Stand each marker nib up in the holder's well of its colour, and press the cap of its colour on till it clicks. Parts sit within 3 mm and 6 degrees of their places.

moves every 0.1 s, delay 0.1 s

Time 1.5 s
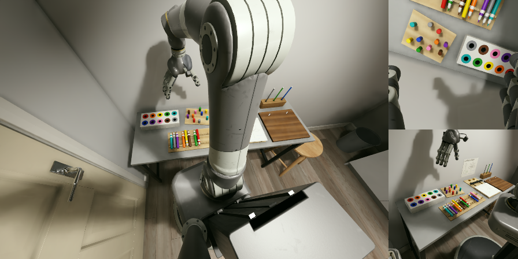C558 R481620391500600500408500460152t500408676i530590678m500590678r470590678e514526301

hold
Ri500503499r500503499
Ri500513494r500513494
Ri500520490r500520490
Ri500527483r500527483
Ri500521485r500521485
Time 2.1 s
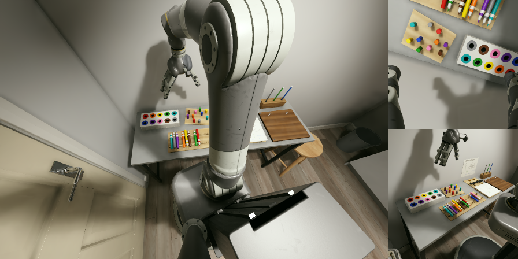C558 R481620391500600500408500460152t500407676i530610668m500590678r470610668e514526301

Ri500514489r500514489
Ri500507494r500507494
hold
Rt500501500m500499500
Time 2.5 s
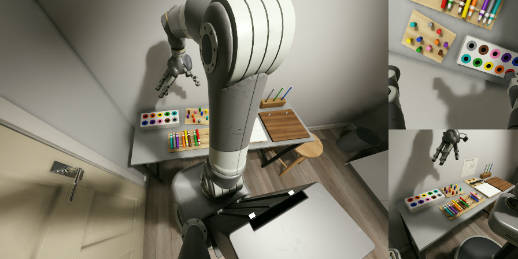C558 R481620391500600500408500460152t500407676i530624657m500590678r470624657e514526301

Rt500509500m500491500
R500499500t500512500m500488500
Rt500511499m500489499
R500499500t500509499m500490499
Rt500507500m500489500
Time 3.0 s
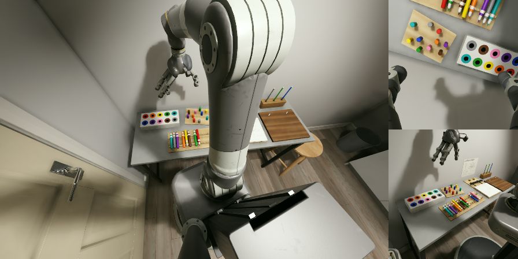C558 R481620391500600500408500460133t500420676i530624657m500577678r470624657e514526301

Rt500507500m500488500
Rt500507500m500488500
Rt500507500m500488500
Rt500508500m500488500
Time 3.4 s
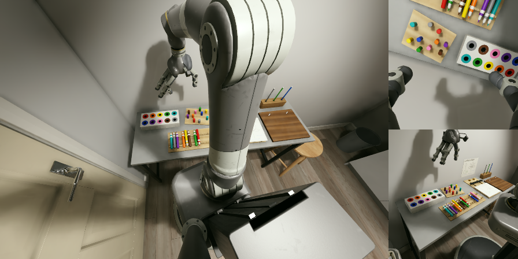C558 R481620391500600500408500460111t500428676i530624657m500562678r470624657e514526301

R499503499500499500500t500508499m500488500
R498508498499497500500t500509499m500488497
R497513498498496500500t500509500m500488492
R496518497498494500500t500509500m500487486e503502510
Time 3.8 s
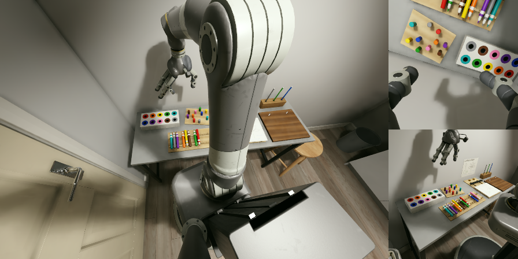C558 R481622391500600499409500458086t500437676i530624657m500547676r470624657e513526303

R495522496498493501500t500510500m500488485e506503511
R495523494497492501500t500510500m500489490e505504512
R493525492497490502500t500511496m500490496e505504513
R491525491497490503500t500512490m500490499e508504513
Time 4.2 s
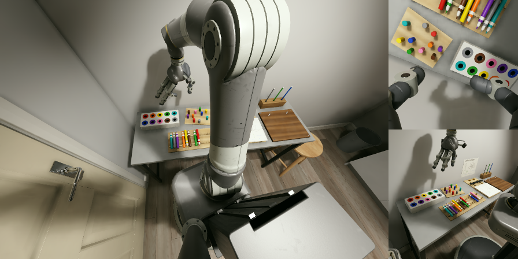C558 R478632388500600495415497447060t500448676i530624657m500531660r470624657e516528308

R492525490497490503500t500512486m500488500e509504513
R492523490498490504500t500513486m500489500e510504512
R490520489498490504500t500510491m500495500e511504511
R491517489498491505500t500508496m500496500e511504510
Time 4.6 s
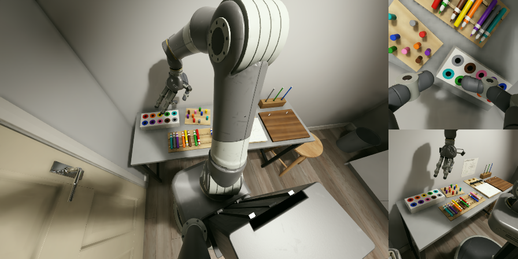C558 R474643384496599490425490435030t500465661i530624657m500518660r470624657e520530314

R491514490498492505500t500506499e511504509
R492510492499493504500t500505500e511504507
R494508493499495504500t500508500e509503505
R496505495500496503500e507501504
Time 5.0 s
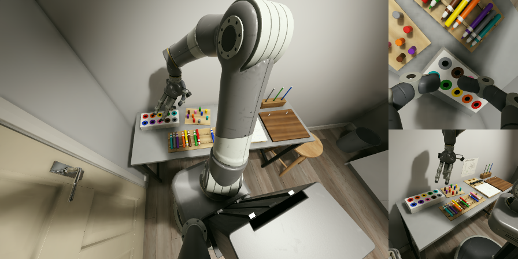C558 R470649380491599487434484427020t500472658i530624657m500516660r470624657e524531317

R497503497500497502500t500506500e505501502
Rt500505500e502501501
Rt500505500
Rt500500499m500499499
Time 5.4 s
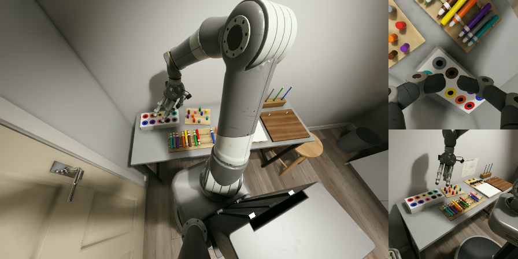C558 R469650379489598487437483425013t500479658i530624657m500515660r470624657e526532318

Rt500502499i500498502m500496498r500498502
R500500499t500500499i500501500m500499500r500501500
Rt500502499i500499501m500497499r500499501 B500500494
Rt500502500i500499500m500502501r500499500 B500500480
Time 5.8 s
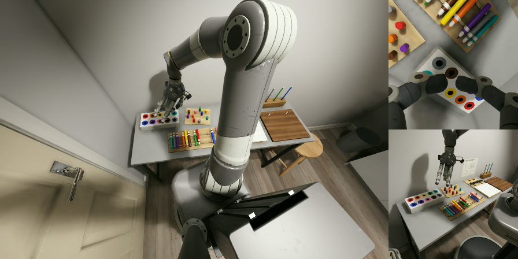C558 R469650378489598487437483425009t500480657i530625657m500513659r470625657e526531318

R501500501i500501499r500501499 B500500463
Ri500505496r500505496 B500500449
R502500501i500505496r500505496 B500500440
Ri500502498r500502498 B500500435
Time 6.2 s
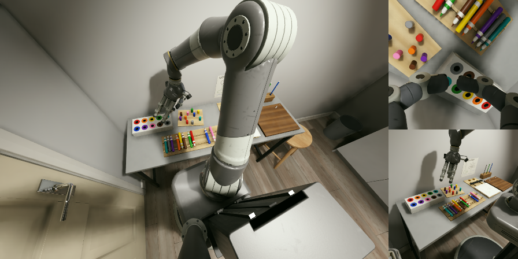C558 R470650379489599487437483425010t500482657i530625657m500515660r470625657e526531318

R501500500500501500500 B500500437
B500500444
Ri500502498r500502498 B500500455
R499500499i500503497r500503497 B500500470
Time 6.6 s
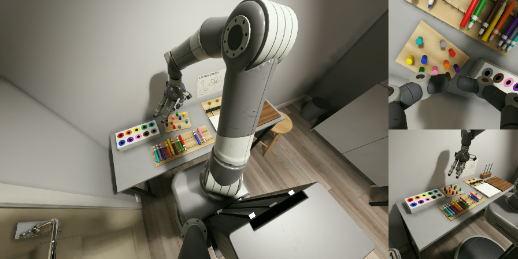C558 R470650379489598487436483425010t500482657i530622659m500515660r470622659e526531318

B499500486
R498499499500499500500 B492500491
B478500482
R501499499 B462501468
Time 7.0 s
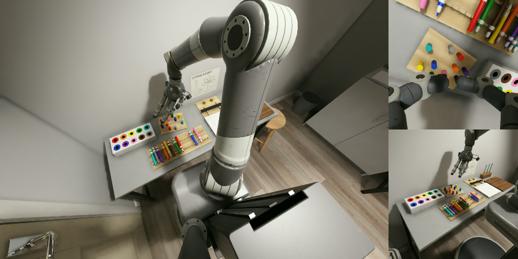C558 R470650378489598486437482425010t500482657i530622659m500515660r470622659e526531317

B452502458
B450502457
R500500500 B455502462
B466501471
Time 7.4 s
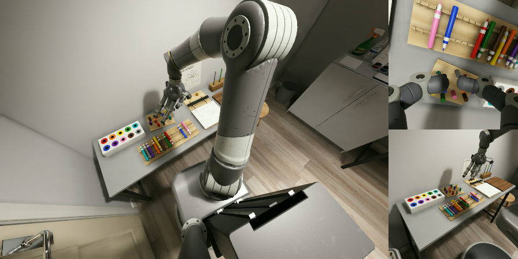C558 R469650379489598487437482425010t500482657i530622659m500515660r470622659e526531318

B482500485
R498501501
hold
hold
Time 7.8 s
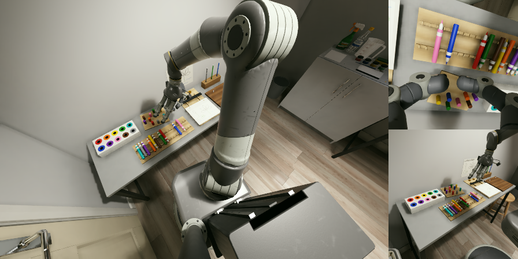C558 R469650378489598487437482425010t500482657i530622659m500515660r470622659e526531317

hold
R500500500
hold
hold
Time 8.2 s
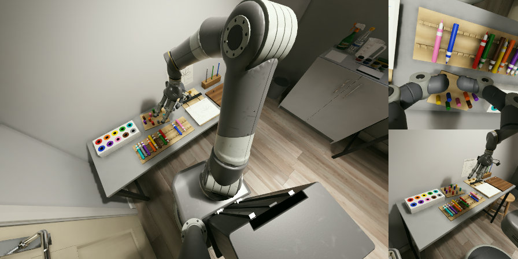C558 R469650378489598487437482425010t500482657i530622659m500515660r470622659e526532318

hold
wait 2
R500501500e500496504
Re501493506
Re501492507
